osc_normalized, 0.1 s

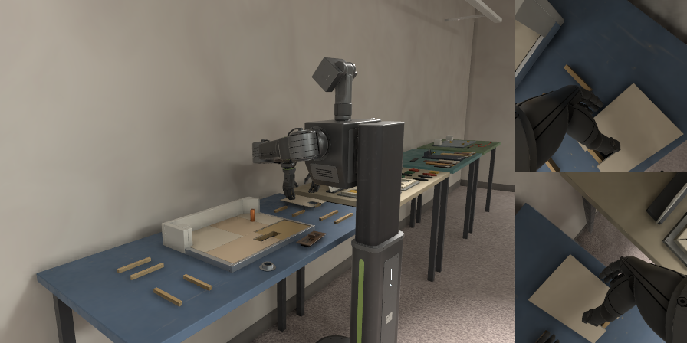R 480 -340 59, -4 80 -60, 1 -60 -80, 62, tips 13 2 105, 17 77 105, 3 77 105, -10 77 102, -24 79 90. L 474 -212 55, 1 -71 -71, 2 -70 71, 62, tips 13 -2 105, 17 -76 105, 3 -77 105, -11 -77 102, -23 -78 91. Base. Camera -727 1200 527, 71 -68 -19, -70 -72 -2

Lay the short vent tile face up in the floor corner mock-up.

[0.000, 0.000, 0.000, 0.000, 0.000, 0.000, -0.53, 0.000, 0.000, 0.000, 0.000, 0.000, 0.000, 0.000, 0.000, 0.000, 0.000, 0.000, 0.000, 0.000, 0.000, 0.000, 0.000, 0.000, 0.000, 0.000, 0.000, 0.000, -0.54, 0.000, 0.000, 0.000, 0.000, 0.000, 0.000, 0.000, 0.000, 0.000, 0.000, 0.000, 0.000, 0.000, 0.000, 0.000, 0.000, 0.000, 0.000]
